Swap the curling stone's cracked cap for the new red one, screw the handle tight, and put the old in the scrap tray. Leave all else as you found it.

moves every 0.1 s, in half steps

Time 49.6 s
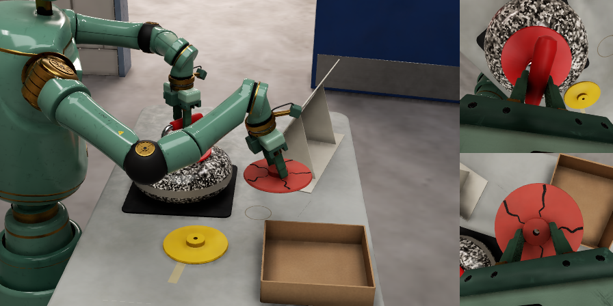C527 R531696611531594515541501409045e459661558 L470701681500600500560501420028e442655746

L496498499498572499500
L496496499500572500500
L494496501500574500500e493528492
L494496501498574499500
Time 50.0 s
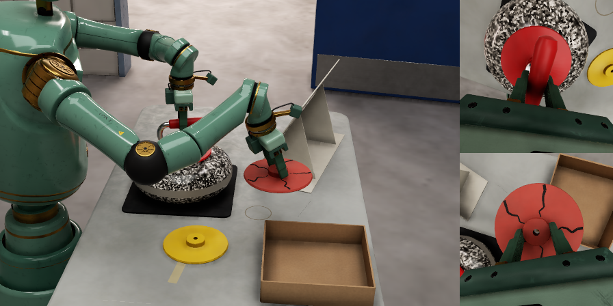C527 R532696611531594515541501409045e459661558 L470701681500600501510501401028e441661744

L493496502498574499500
L495496503498568499500
L495496503500560500500
L496496505500540500500
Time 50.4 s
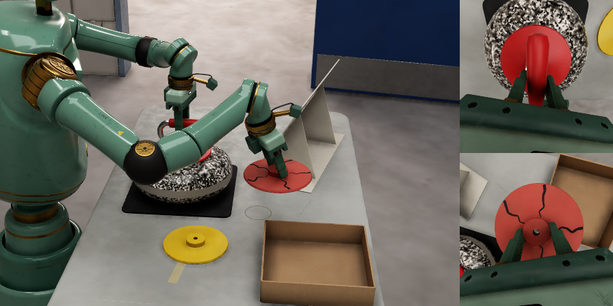C527 R531696611531594515541501409045e459661558 L470701681500600500467500406033e440665743

L497496503
hold
hold
L499496504500510500540
